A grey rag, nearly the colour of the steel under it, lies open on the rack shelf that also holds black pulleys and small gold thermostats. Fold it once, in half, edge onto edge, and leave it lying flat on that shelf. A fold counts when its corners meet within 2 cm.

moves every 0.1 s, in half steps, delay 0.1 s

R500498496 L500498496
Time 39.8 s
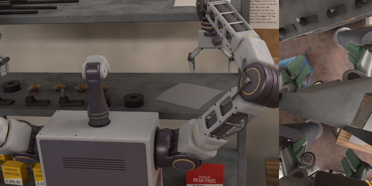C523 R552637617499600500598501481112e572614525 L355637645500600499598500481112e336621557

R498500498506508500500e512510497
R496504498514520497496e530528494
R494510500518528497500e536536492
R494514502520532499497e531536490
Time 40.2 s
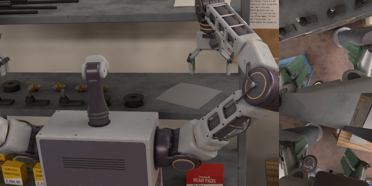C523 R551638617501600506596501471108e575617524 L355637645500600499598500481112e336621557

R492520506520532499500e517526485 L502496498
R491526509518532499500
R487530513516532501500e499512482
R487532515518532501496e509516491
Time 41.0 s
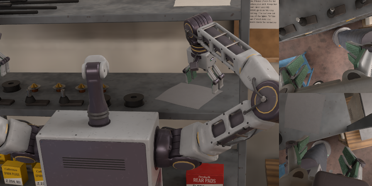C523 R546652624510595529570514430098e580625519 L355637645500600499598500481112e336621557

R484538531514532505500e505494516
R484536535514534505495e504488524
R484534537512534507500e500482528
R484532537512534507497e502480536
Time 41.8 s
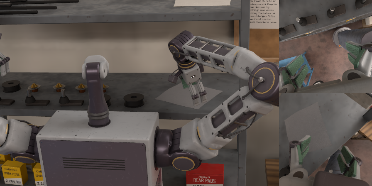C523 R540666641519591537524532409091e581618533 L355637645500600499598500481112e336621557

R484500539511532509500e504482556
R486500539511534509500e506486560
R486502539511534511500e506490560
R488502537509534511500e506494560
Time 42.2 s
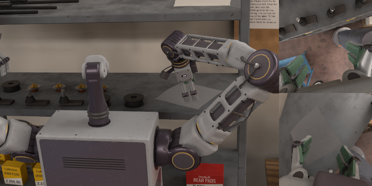C523 R536667651522590538498540408086e581613545 L355637645500600499598500481112e336621557

R488502535509534511500e502496556
R490500533509534511500e497494550
R490500529509532511500e499496548
R492500525509532509500e505502550
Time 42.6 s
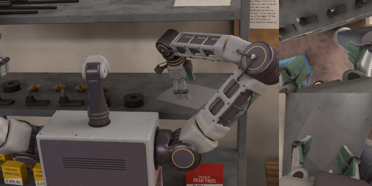C523 R534668658525589537474543414086e581611557 L355637645500600499598500481112e336622557

R493502522509534509500e507506548
R495502520509534511500e505506542
R497500512507524510500e502504528
R500498502504510504500e501502512
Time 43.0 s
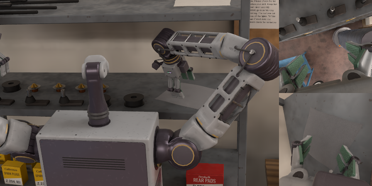C523 R532669665527589536448545427086e582612567 L355637645500600499598500481112e336622557

hold
hold
hold
hold
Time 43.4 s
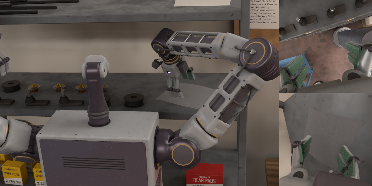C523 R532668665528589536446546429086e582612568 L355637645500600499598500481112e336622557

hold
R504498496
hold
hold
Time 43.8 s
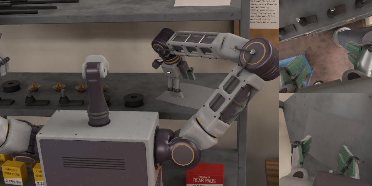C523 R532669665527589536446545429086e582612568 L355637645500600499598500481112e336621557

hold
R500496496 L502498496
Re496506502 L502504498e500506502
R502496498e496512500 L502512498e500514504
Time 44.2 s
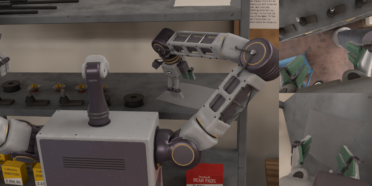C523 R532668664527589536446545429086e582612568 L355637645500600499598500481112e336622557

Re496520500 L502518496e500522502
R502494498e494522498 L500522496e502526502
Re494528498 L500526496e502530502
Re492530499 L502530496e500534504
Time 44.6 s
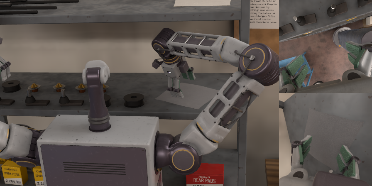C523 R532668665527589536446545429086e581616567 L355641645500600499598500481112e336626557

Re492532499 L502534498e500538504
Re490534501 L502538498e500540502
R500496496e490534501 L502538496e500540502
Re490532501 L502538496e500540502
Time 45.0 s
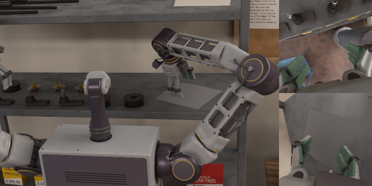C523 R532668664527589536446545429086e580623566 L355651645500600499598500481112e336634557

Re490532501 L502536496e500538502
Re490532501 L502534498e502538502
R502498498e490530503 L502530498e502534504
Re490524503 L502526498e500530502
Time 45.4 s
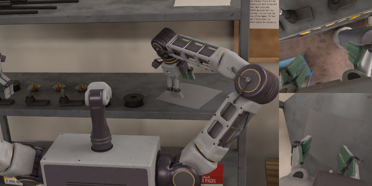C523 R532668664527589536446545429086e578631566 L355660645500600499598500481112e336643557

R502498498e492518503 L502520496e500524502
Re494514502 L502516496e500518502
L502510496e500510502
hold
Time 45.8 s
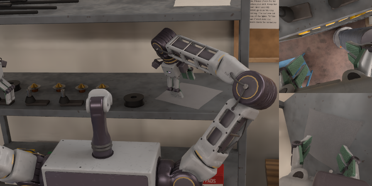C523 R532668665527589536446545429086e577635566 L355664645500600499598500481112e336649557

hold
hold
hold
R514512507502500498492e515514513
R525524516506502496500e527524520
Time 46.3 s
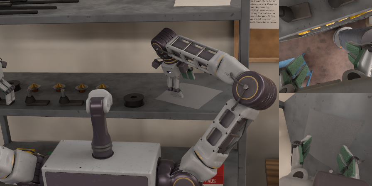C523 R532668665527589536446545429086e577636566 L355665645500600499598500481112e336649557

R521526515510502493500e521518513 L502498498
R508518507512500493500
R500514500
R500512494502498498500
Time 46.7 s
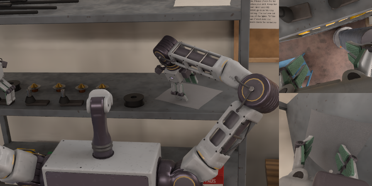C523 R536673668532585542448553433077e581639568 L355665645500600499598500481112e336649557

R499512486500492498500
R501508478500484500500
R502504470500476500500
R502502462500472500500
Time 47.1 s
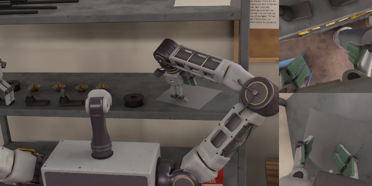C523 R535675665528585545454553429076e583641566 L355665645500600499598500481112e336649557

R499500456500468500500
R497500452500466500500e536542466
R497500452498466500500
R497502452498468500500
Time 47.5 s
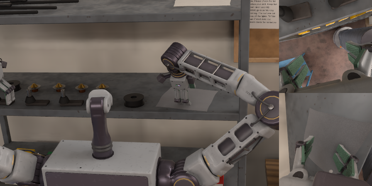C523 R534675656517584551472554420076e591650559 L355665645500600499598500481112e336649557

R495502456498474500500
R495502458498480500500
R496500464
R496498470500496500500
